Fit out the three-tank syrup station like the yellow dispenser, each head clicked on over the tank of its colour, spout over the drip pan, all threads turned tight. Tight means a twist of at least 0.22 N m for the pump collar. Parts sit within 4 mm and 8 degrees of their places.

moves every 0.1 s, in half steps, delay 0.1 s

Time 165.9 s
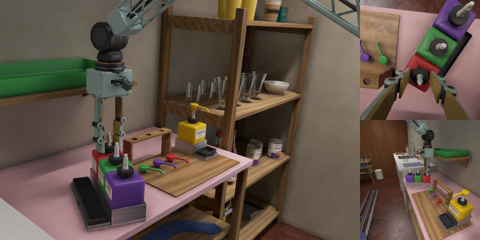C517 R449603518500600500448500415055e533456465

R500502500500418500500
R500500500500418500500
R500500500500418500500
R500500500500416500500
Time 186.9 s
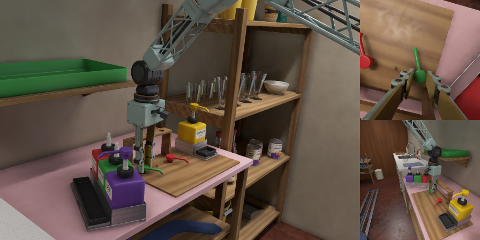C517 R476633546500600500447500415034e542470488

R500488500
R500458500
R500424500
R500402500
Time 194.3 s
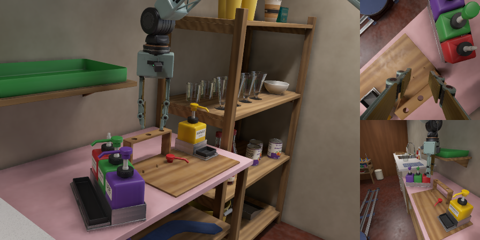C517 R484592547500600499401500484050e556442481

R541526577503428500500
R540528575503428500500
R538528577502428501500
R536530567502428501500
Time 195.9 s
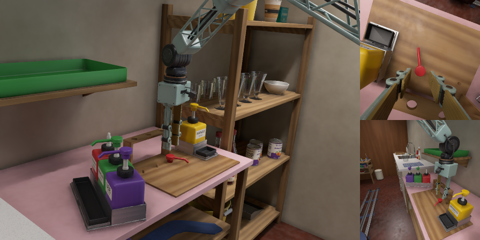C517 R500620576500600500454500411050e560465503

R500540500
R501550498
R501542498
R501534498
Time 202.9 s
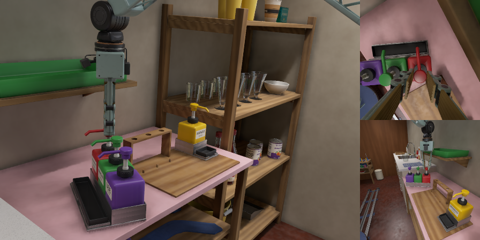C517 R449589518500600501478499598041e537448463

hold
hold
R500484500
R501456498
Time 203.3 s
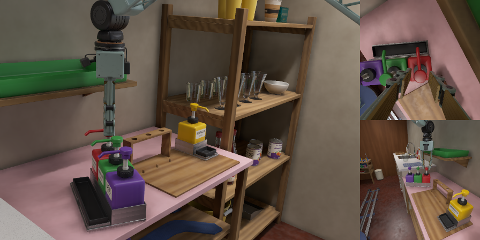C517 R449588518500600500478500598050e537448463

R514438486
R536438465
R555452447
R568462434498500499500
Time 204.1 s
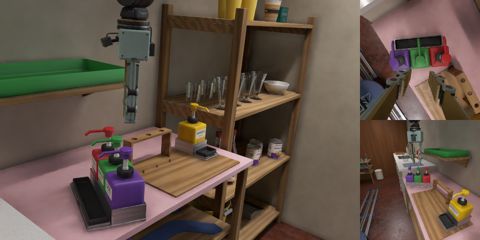C517 R469570498498600501479498598050e554421449

R572476429
R566478437
R547488458
R522494479
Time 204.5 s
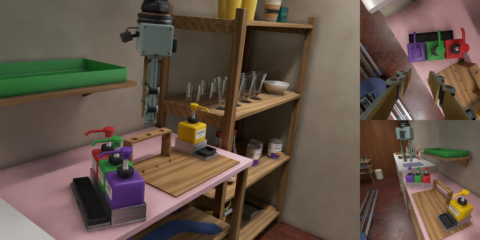C517 R485565483498600502479498598050e567406438

R502500497
hold
hold
hold
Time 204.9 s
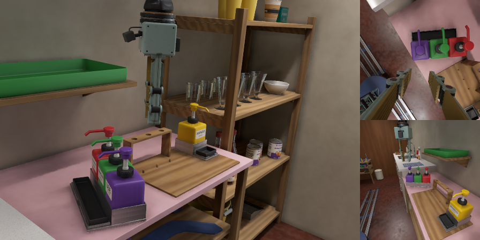C517 R485565483500600500478500598050e566407438

hold
hold
hold
hold
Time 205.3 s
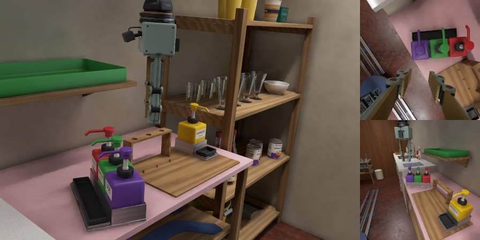C517 R485565483500600500478500598050e566407438

hold
hold
hold
hold
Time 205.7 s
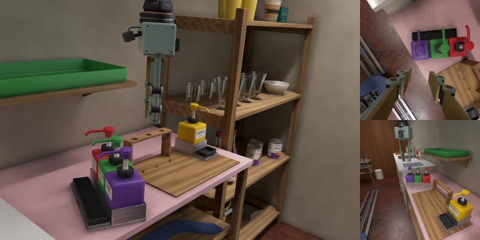C517 R485565483500600500478500598050e566407438

hold
hold
hold
hold
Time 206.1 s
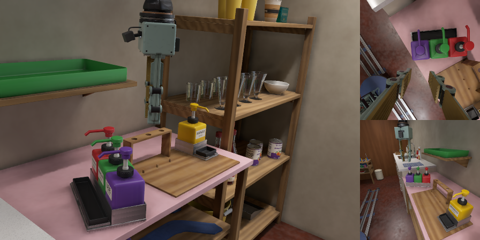C517 R485565483500600500478500598050e566407438

done
